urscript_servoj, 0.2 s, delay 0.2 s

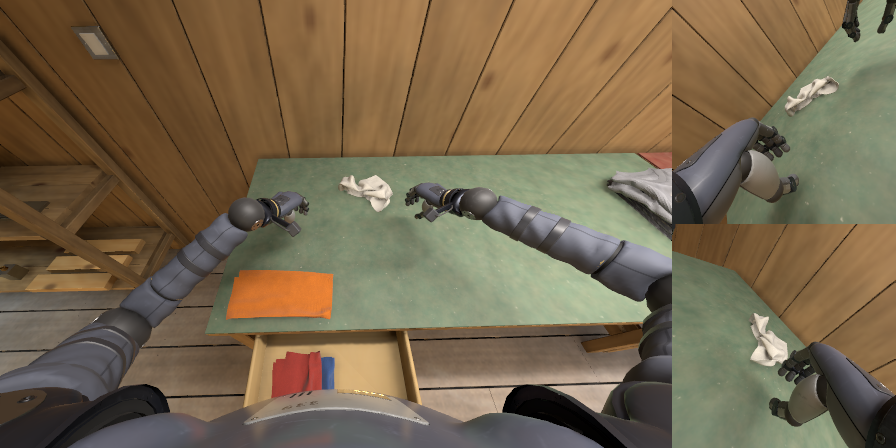R joints 55 59 -73 100 44 -33 34, 602 -247 923, 22 9 -97, 90 36 24, 34, tips 15 22 124, 21 71 126, 4 71 125, -12 72 122, -28 74 109. L joints 28 34 -40 109 28 -59 21, 564 112 922, 21 -11 -97, -87 44 -24, 34, tips 15 -22 124, 21 -71 125, 4 -71 126, -13 -72 122, -28 -74 109. Torso joints 749. Base. Head 0 52. Camera 126 0 1453, 62 0 -79, 0 -100 0
servoj([0.9550, 1.0337, -1.2666, 1.7532, 0.7728, -0.5810, 0.5914]) # right
rq_move(166) # right
set_thumb([0.015, 0.022, 0.124]) # right
set_index([0.021, 0.071, 0.126]) # right
set_middle([0.004, 0.071, 0.125]) # right
set_ring([-0.012, 0.072, 0.122]) # right
set_little([-0.028, 0.074, 0.109]) # right
servoj([0.4955, 0.5852, -0.6900, 1.9063, 0.4897, -1.0294, 0.3711]) # left
rq_move(164) # left
set_thumb([0.015, -0.022, 0.124]) # left
set_index([0.021, -0.071, 0.125]) # left
set_middle([0.004, -0.071, 0.126]) # left
set_ring([-0.013, -0.072, 0.122]) # left
set_little([-0.028, -0.074, 0.109]) # left
set_torso([0.749])
set_base([0.000, 0.000, 0.0000])
set_head([0.0004, 0.9069])

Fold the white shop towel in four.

servoj([0.9641, 1.0241, -1.2681, 1.7220, 0.7914, -0.5765, 0.5725]) # right
rq_move(165) # right
set_thumb([0.015, 0.022, 0.125]) # right
set_index([0.021, 0.072, 0.126]) # right
set_ring([-0.012, 0.072, 0.121]) # right
servoj([0.5095, 0.5650, -0.6961, 1.8861, 0.4814, -1.0304, 0.3699]) # left
set_index([0.021, -0.072, 0.125]) # left
set_middle([0.004, -0.071, 0.125]) # left
set_little([-0.027, -0.073, 0.109]) # left
